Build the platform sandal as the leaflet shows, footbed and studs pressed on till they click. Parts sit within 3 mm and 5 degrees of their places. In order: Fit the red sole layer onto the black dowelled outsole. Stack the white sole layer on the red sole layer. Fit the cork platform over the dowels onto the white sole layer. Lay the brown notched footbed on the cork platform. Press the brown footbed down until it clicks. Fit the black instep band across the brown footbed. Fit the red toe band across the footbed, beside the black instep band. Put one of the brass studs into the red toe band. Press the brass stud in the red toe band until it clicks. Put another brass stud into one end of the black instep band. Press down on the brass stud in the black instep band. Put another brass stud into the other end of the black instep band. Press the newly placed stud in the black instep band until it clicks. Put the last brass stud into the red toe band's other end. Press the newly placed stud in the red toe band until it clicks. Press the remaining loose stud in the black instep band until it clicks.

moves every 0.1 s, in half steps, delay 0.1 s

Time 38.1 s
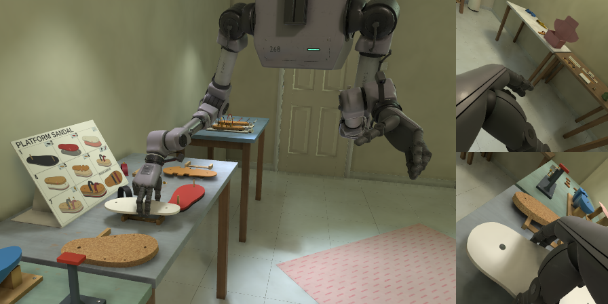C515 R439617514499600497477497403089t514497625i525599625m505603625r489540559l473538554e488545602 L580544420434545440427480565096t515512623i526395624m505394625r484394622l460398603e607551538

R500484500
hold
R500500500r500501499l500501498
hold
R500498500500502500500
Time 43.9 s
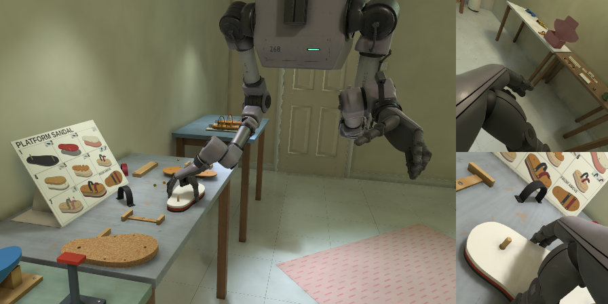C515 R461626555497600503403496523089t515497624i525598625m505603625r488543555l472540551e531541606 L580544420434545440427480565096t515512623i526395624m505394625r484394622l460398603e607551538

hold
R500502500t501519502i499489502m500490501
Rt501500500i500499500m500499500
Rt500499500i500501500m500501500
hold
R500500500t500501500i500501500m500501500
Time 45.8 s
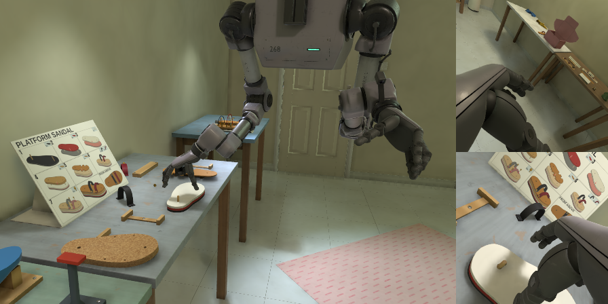C515 R459613550496600505401495515096t515489623i526606624m505606625r488542560l473538556e532541605 L580544420434545440427480565096t515512623i526395624m505394625r484394622l460398603e607551538

R470494429509462502500r500499503
R471496432509462502500r500499502l500500501
R472496430507462504500
R472496430507464504500
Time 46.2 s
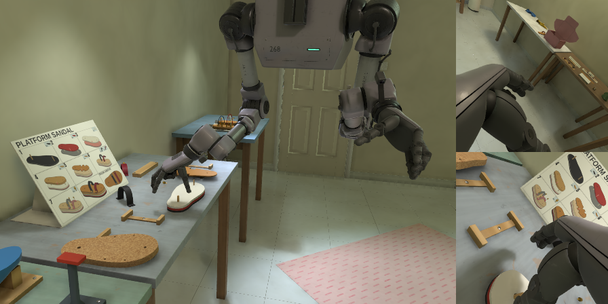C515 R453612536492599511401493488096t515488623i526606624m505606625r489540565l473538559e528546597 L580544420434545440426480565096t515512623i526395624m505394625r484394622l460398603e607551538

R472498430509464502500
R472498430509464502500
R472498430509464505500
R472498433509464505500
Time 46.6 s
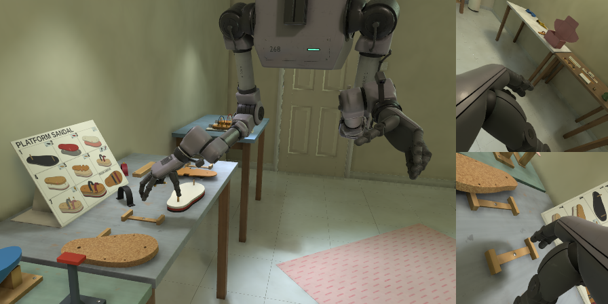C515 R446611520486598515409493458096t515488623i526606624m505606625r489540566l473538559e522551588 L580544420434545440426480565096t515512623i526395624m505394625r484394622l460398603e607551538

R472498433509464502500
R472498433509464502500
R473498432509464502500
R472498430509462502500
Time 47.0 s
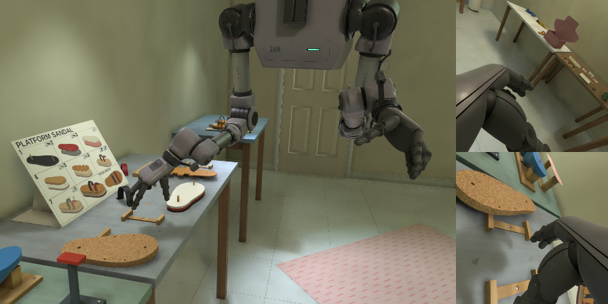C515 R439610505479596517424495436096t515488623i526606624m505606625r489540566l473538559e515554578 L580544420434545440426480565096t515512623i526395624m505394625r484394622l460398603e607551538

R471498432507462504500
R472500433507464504500
R473500432509464502500
R472498430509464502500
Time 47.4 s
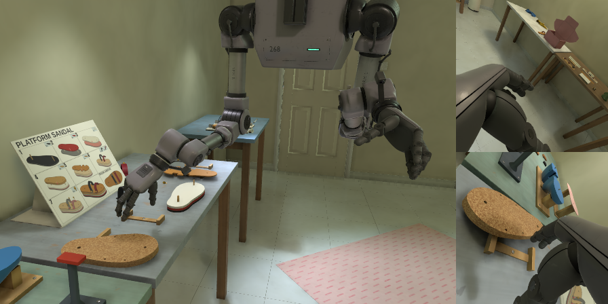C515 R433610491473595517444499417096t515488623i526606624m505606625r489540566l473538559e507556567 L580544420434545440426480565096t515512623i526395624m505394625r484394622l460398603e607551538

R471498432509464502500
R472500433510462503500
R472500433507464504500
R472500433507464504500
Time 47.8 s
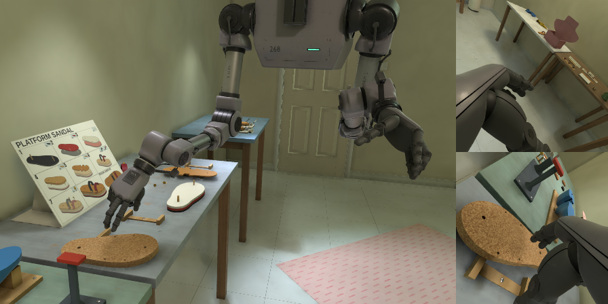C515 R427610478468593516465504407096t515488623i526606624m505606625r489540566l473538559e498555555 L580544420434545440426480565096t515512623i526395624m505394625r484394622l460398603e607551538

R472502436509464502500
R471504437509466502500
R473514452506472502500
R476526475503484503500
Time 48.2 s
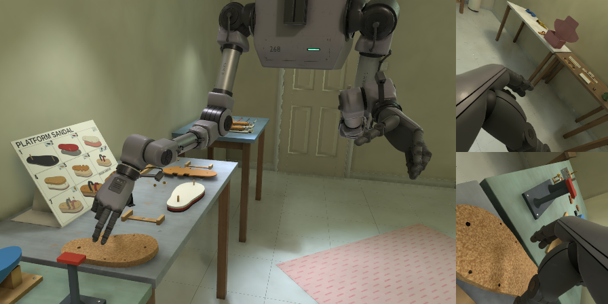C515 R420611463462591512493510401096t515488623i526606624m505606625r489540566l473538559e489551542 L580544420434545440426480565096t515512623i526395624m505394625r484394622l460398603e607551538

R485528496
R494516501
hold
R502500501
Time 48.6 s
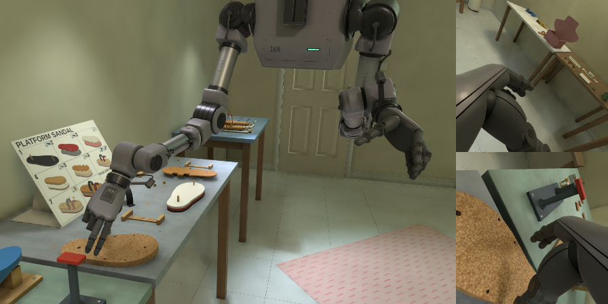C515 R417615459460591511500512401096t515488623i526606624m505606625r489540566l473538559e485549537 L580544420434545440427480565096t515512623i526395624m505394625r484394622l460398603e607551538

hold
R496508502
R489522504501500498500
R483534504
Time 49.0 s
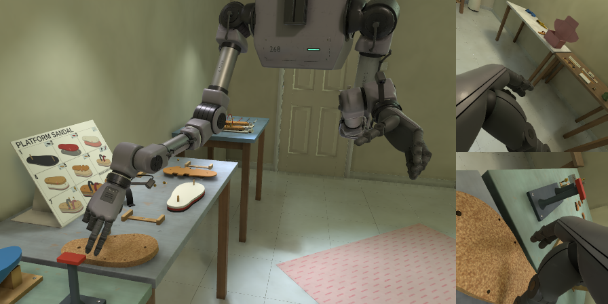C515 R416616459460591511500512401096t515488623i526606624m505606625r489540566l473538559e485549537 L580544420434545440427480565096t515512623i526395624m505394625r484394622l460398603e607551538

R482538506
R482536506
R486530504
R490520502
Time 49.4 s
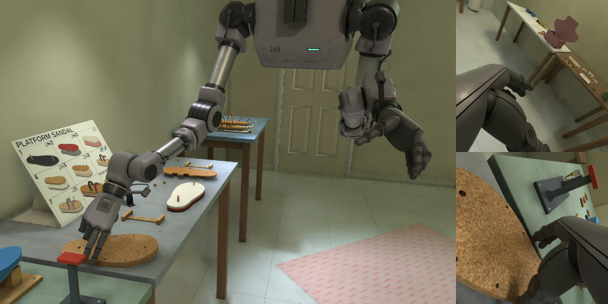C515 R413623461460591511500512401096t515488623i526606624m505606625r489540566l473538559e481546534 L580544420434545440427480565096t515512623i526395624m505394625r484394622l460398603e607551538

hold
hold
Ri500499501
Rt500503501i499495502m500496500
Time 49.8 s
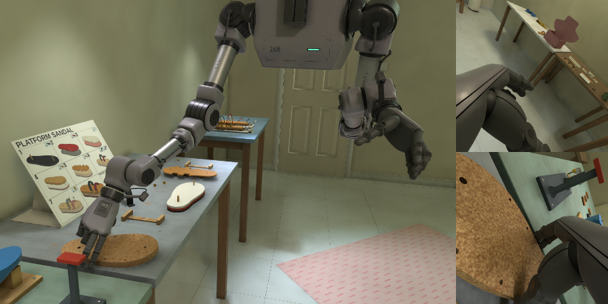C515 R412626461460591511500512401096t515488623i526607624m505606625r489540566l473538559e479545532 L580544420434545440427480565096t515512623i526395624m505394625r484394622l460398603e607551538

Rt500505502m500495500
Rt500502501i500499500m500495500
Rt500499500m500495500
Rm500495500
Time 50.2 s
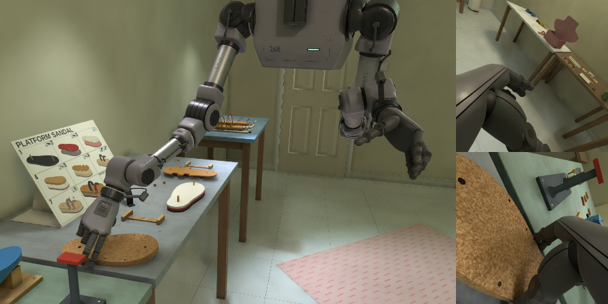C515 R412626461460591511500512401096t515488623i526605625m505601625r489540566l473538559e480545533 L580544420434545440427480565096t515512623i526395624m505394625r484394622l460398603e607551538

Rm500495500
Rm500495500
Rm500495500
Rm500495500
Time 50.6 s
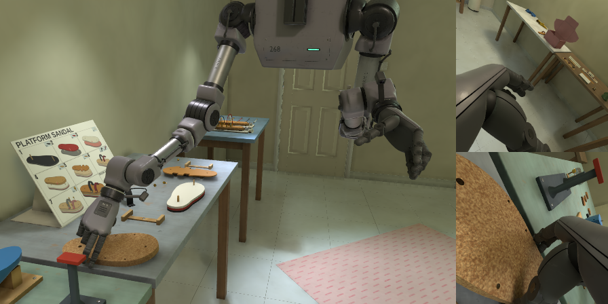C515 R412626461460591511500512401096t515487623i526604625m505595625r489540566l473538559e480545533 L580544420434545440427480565096t515512623i526395624m505394625r484394622l460398603e607551538

Rm500495500
Rm500495500
Rt500507502i500499500m500499500
Rt500521505i500493502m500494500r500500499l500500499
Rt501535504i499487503m500488498r500500497l500500497
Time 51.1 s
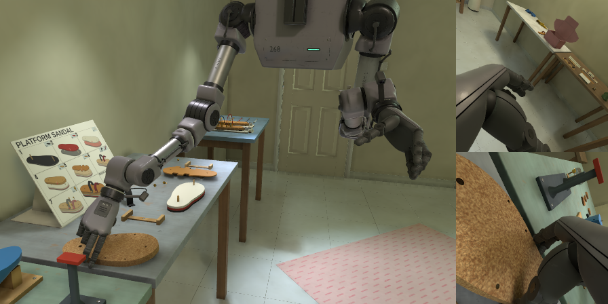C515 R412626461460591511500512401094t515487623i526603625m505591625r489540566l473538559e480545533 L580544420434545440427480565096t515512623i526395624m505394625r484394622l460398603e607551538

Rt502544503i499482504m500481497
Rr500500497
R500498500i499483503r500500497l500500498
R502486501i499484503m500480497l500500498
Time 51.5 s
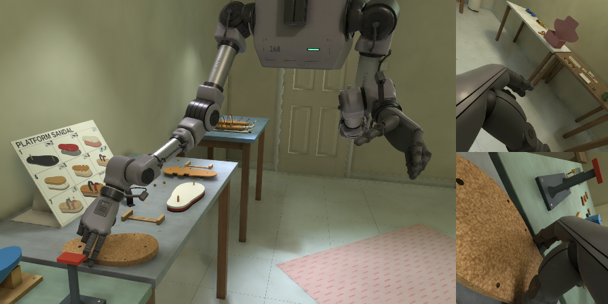C515 R412625461461591511500512401089t513492624i525600626m505591625r489540562l473538556e480545533 L580544420434545440427480565096t515512623i526395624m505394625r484394622l460398603e607551538

R502472501i499485503r500500497l500500498
R500456500t503538502r500501497l500501498
R498454499
R498462499m500478496r500501498l500501498
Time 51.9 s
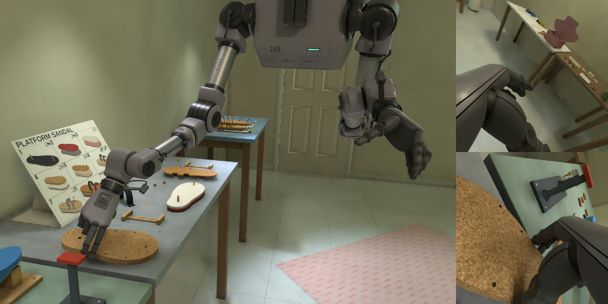C515 R412619461460591511500512401087t514494624i525599627m505592626r488541559l473538554e481547536 L580544420434545440427480565096t515512623i526395624m505394625r484394622l460398603e607551538

R500478500
R500490500t503538501i499486502r500501498l500501498
hold
hold
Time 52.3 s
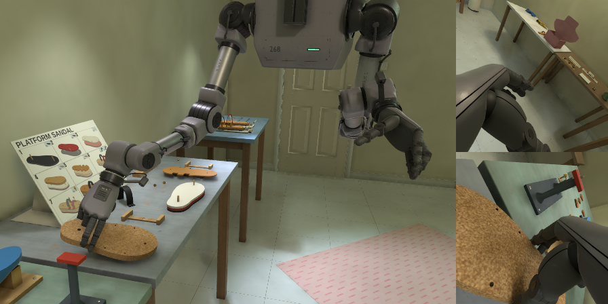C515 R412615461460591511500512401086t514494625i525598627m505592625r488542557l472539552e481548537 L580544420434545440427480565096t515512623i526395624m505394625r484394622l460398603e607551538

hold
R509498518500492497500
R519496539499484494500t503535501m500476496r500501500l500501500
R531496567501474493500
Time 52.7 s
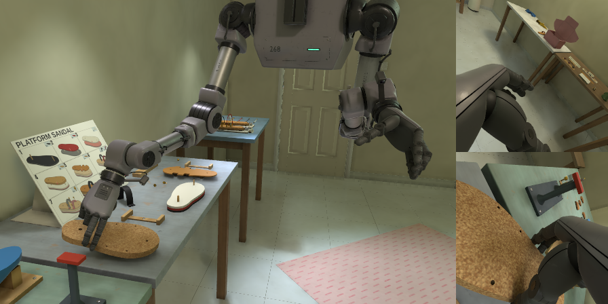C515 R413614463461592510504512401085t514495625i525599626m505593625r488542556l472540551e481548539 L580543420434545440427480565096t515512623i526395624m505394625r484394622l460398603e607551538

R541496583499468492500
R543494592499464492500
R546494595499462489500
R546492595499462489500t501535501i499486502
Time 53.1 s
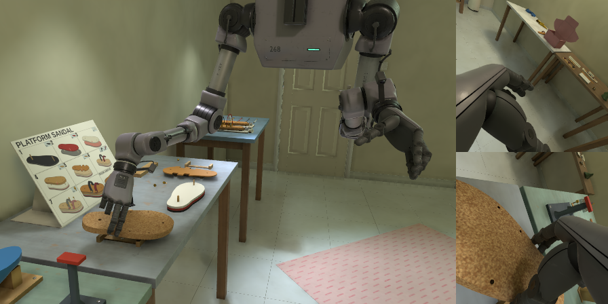C515 R422613480464593500527511404085t515495625i525598626m505592625r488543556l472540551e482552559 L580544420434545440427480565096t515512623i526395624m505394625r484394622l460398603e608551538

R545492594499462489500
R545494594500462490500
R545494594500462490500
R545494594499462489500
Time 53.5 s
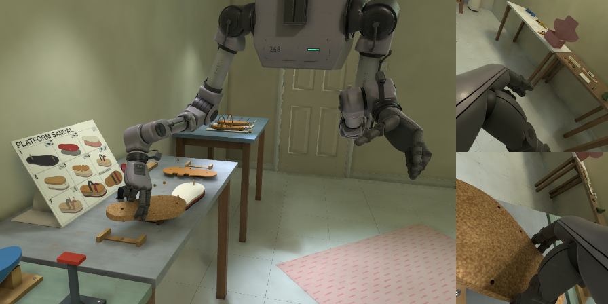C515 R432612499472595491553508416085t515495625i525598626m505592625r488543556l472540551e478549584 L580544420434545440427480565096t515512623i526395624m505394625r484394622l460398603e608551538

R545494594499462489500
R543494595499462489500
R543494595499462489500t500535502i500486503m500476497
R543494595500462490500
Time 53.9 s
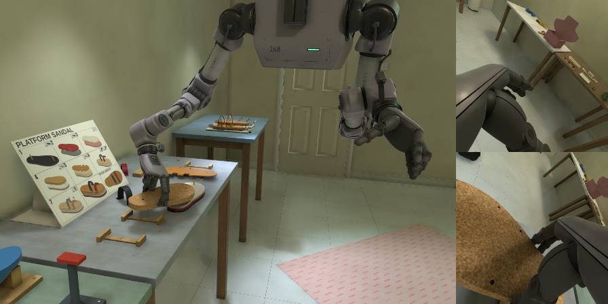C515 R442611518482597484575503434085t515495625i525598626m505593625r488543556l472540551e470537604 L580544420434545440427480565096t515512623i526395624m505394625r484394622l460398603e608551538

R543494592500462490500i500486503
R545494594500462487500i500486502
R545494594500462487500t502535501i500488502
R542496591500462490500i500489502
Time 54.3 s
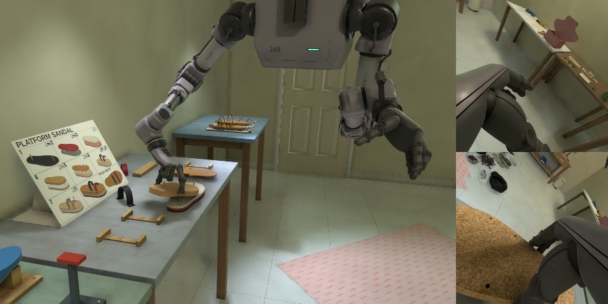C515 R452609538494598480590497456085t513494625i525596627m505592626r488543556l472540551e462522617 L580544420434545440427480565096t515512623i526395624m505394625r484394622l460398603e608551538

R538502583499466492500i500490502
R525518557501476493500t503536502i500490502
R513530531501488496500i500490502
R505522509i500489502
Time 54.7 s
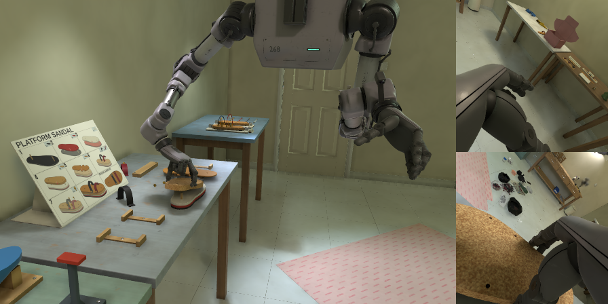C515 R460611552503598479597492476085t513494625i525597627m505592626r488543556l472540551e458513621 L580544420434545440427480565096t515512623i526395624m505394625r484394622l460398603e608551538

R502508504i500489502
Ri500489502
Rt504535502i500489502
Ri500489502
Ri500489502
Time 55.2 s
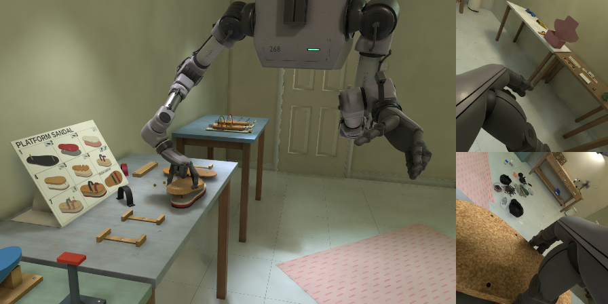C515 R460613553504598479597492477085t514495625i525597627m505592626r488543556l472540551e461516621 L580544420434545440427480565096t515512623i526395624m505394625r484394622l460398603e607551538

Ri500489502
R498502499503500500500i500489502
R500506497i500489502
R499510494506500499500i500489502m499477496
R499510494506500499500t502535501i500489502m499477496
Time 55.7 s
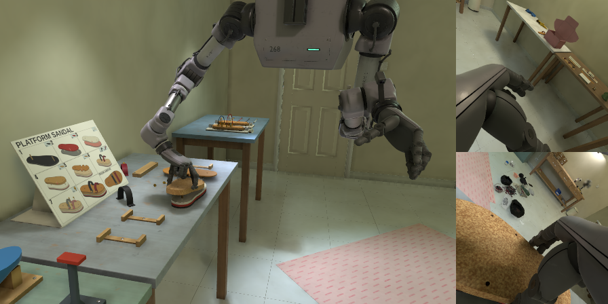C515 R460614553504598481597492477085t515495625i525597627m505592626r488543556l472540551e462518621 L580544420434545440427480565096t515512623i526395624m505394625r484394622l460398603e607551538

R498508496506500499500t501521503i500493502m499486499
Rt500503501i500499500m500498500
Rt500499500i500501500m500501500
hold
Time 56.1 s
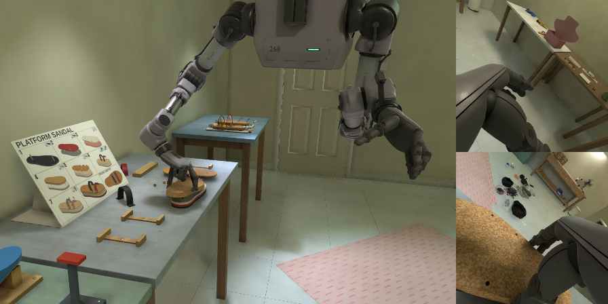C515 R460615552504599484597492477086t515494625i525598627m505592626r488543556l472540551e464521619 L580544420434545440426480565096t515512623i526395624m505394625r484394622l460398603e607551538

Rt500501500i500501500
Rt500501500m500501500
Rt500498499i500499500m500504500
Rt500496499i500502500m500509500r500498504l500498503
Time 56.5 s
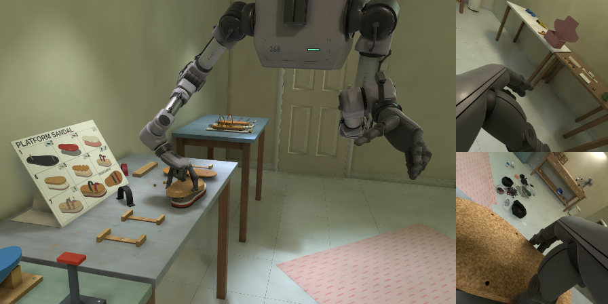C515 R460615552504599484597492477090t515492624i525600626m505594626r488543556l472540551e464522619 L580544420434545440427480565096t515512623i526395624m505394625r484394622l460398603e607551538

Rt500496499i500505498m500511499r500497506l501498505
Ri501505498r500497507l501498506
Rr500499506l500499505
hold
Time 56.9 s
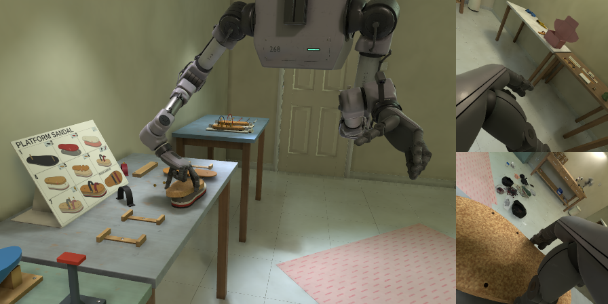C515 R460615552504599484597492477096t515488623i525601626m505604626r489540561l473538555e464522619 L580544420434545440427480565096t515512623i526395624m505394625r484394622l460398603e607551538

Rl500500502
Rr500500501
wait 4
R502506507
R504510514502500501500
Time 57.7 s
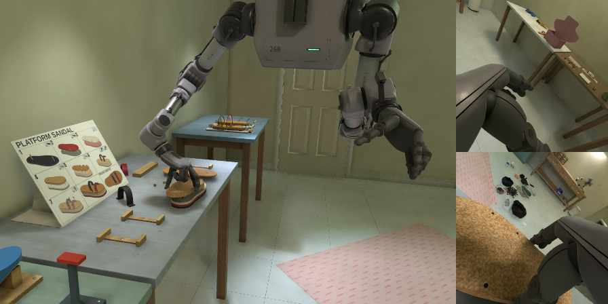C515 R460615552504599484597492477096t515488623i525601626m505606625r489540566l473538559e464522619 L580544420434545440427480565096t515512623i526395624m505394625r484394622l460398603e607551538

R506512515502500504500i501505498
R504508511502500504500i501506498
R502506507
Ri501505498
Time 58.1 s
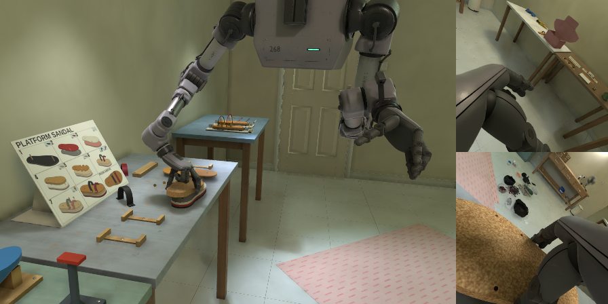C515 R461617554502599485597494476096t514486622i526603625m505606625r489540566l473538559e466522620 L580544420434545440427480565096t515512623i526395624m505394625r484394622l460398603e607551538

Rt501502501i500502499
Ri500499501m500498500
Rt501502501m500495500
Rm500495500
Rm500495500
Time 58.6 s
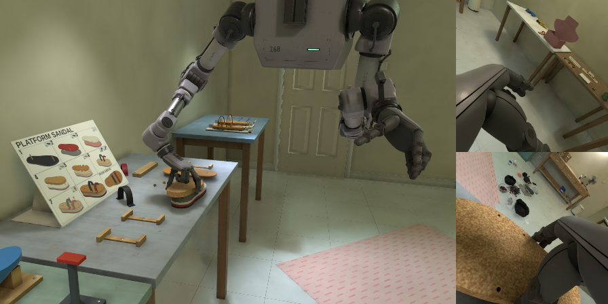C515 R461618555502599486597495477096t514487623i526605625m505604625r489540566l473538559e466522620 L580544420434545440427480565096t515512623i526395624m505394625r484394622l460398603e607551538

Rm500495500
Rm500495500
Rm500495500
Rm500495500
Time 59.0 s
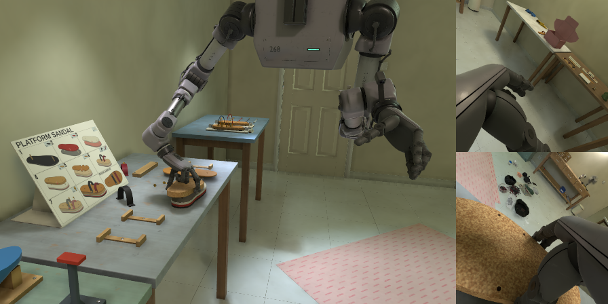C515 R461618555502599486597495477096t514487623i526605624m505597625r489540566l473538559e466522620 L580544420434545440427480565096t515512623i526395624m505394625r484394622l460398603e607551538

Rt501510503i499492502
Rt501532505i499482504m500486500r500501498l500500498
Rt502553501i498472503m500476497r500500497
Rt503559498i498471503m500471496r500500497l500500497
R502500501i498470502r500500497
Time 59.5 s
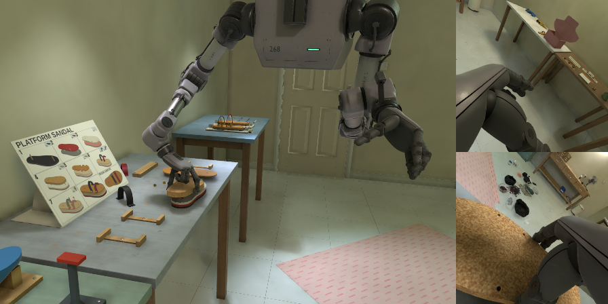C515 R460618555502599486597495476091t513492624i525601625m505596625r489540564l473538558e466522620 L580544420434545440427480565096t515512623i526395624m505394625r484394622l460398603e607551538

R502498501t505554497i498470502m500470495r500500497l500500498
R500494500r500500497l500500498
R501490498506498499500r500500497l500500498
R503488497512498502500
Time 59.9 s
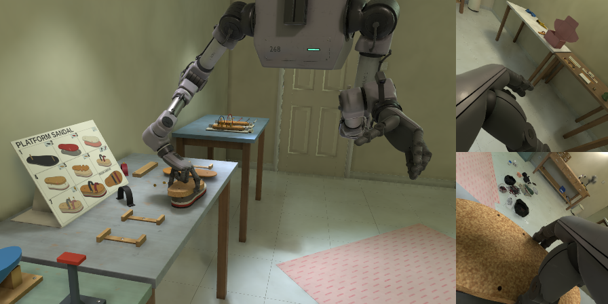C515 R461617555502599486597494476089t512494624i525600625m505596625r489540560l473538555e466521620 L580544420434545440427480565096t515512623i526395624m505394625r484394622l460398603e607551538

R504488495514498501500t506553497r500501498l500501498
R501488496514498501500
R499488494513498503500
R500490497510498503500r500501498l500501498
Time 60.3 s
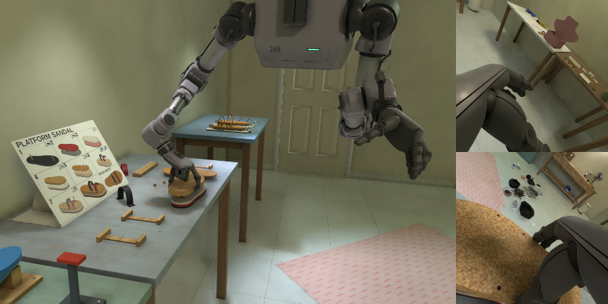C515 R461615555502600495597497478089t513494624i525600625m505596625r488541558l473539553e466523619 L580544420434545440427480565096t515512623i526395624m505394625r484394622l460398603e607551538

R501494498507498501500
R500498500
hold
hold
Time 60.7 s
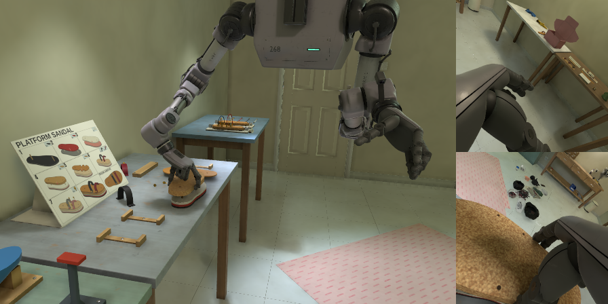C515 R461613554500600500598499479089t513494625i525600625m505596625r488542556l472539551e467524618 L580544420434545440427480565096t515512623i526395624m505394625r484394622l460398603e607551538

R503500513500502497500
R504502524501502496500
R504502537501502496500
R505504538501502496500
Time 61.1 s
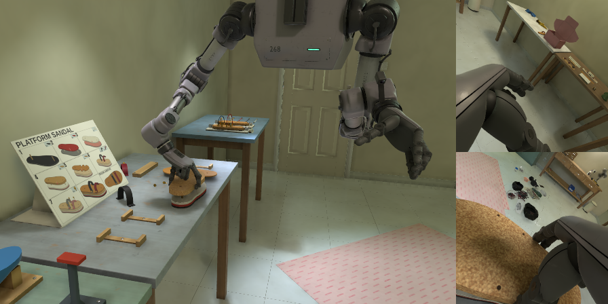C515 R462614557502600500597498478089t513494624i525600625m505596625r488542556l472539551e466522619 L580544420434545440427480565096t515512623i526395624m505394625r484394622l460398603e607551538

R503508531501502496500t506553497r500501500l500501500
R503514518501500496500
R502510507
hold
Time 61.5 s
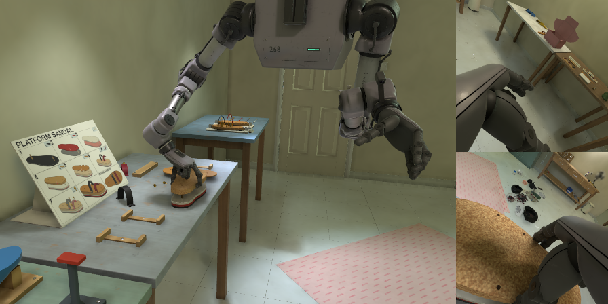C515 R463615563505600500597495477089t514494625i525600625m505596625r488543556l472540551e465519621 L580544420434545440427480565096t515512623i526395624m505394625r484394622l460398603e607551538

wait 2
R500500500
hold
R498498499
R498498499500498500500
